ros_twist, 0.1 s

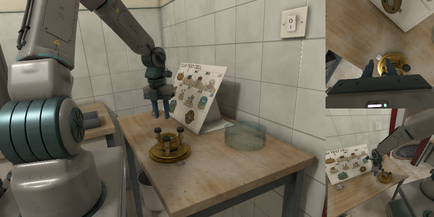R 325 378 111, 5 6 -100, 81 -59 1, 35. Base. Camera 225 -374 372, 13 95 -30, 98 -17 -9

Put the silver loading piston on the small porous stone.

twist: {linear: {x: 0.013, y: 0.267, z: -0.022}, angular: {x: 0.13, y: -0.06, z: 0.58}}
gripper: {position: 0.035}
cmd_vel: {linear: {x: 0.000, y: 0.000}, angular: {z: 0.00}}
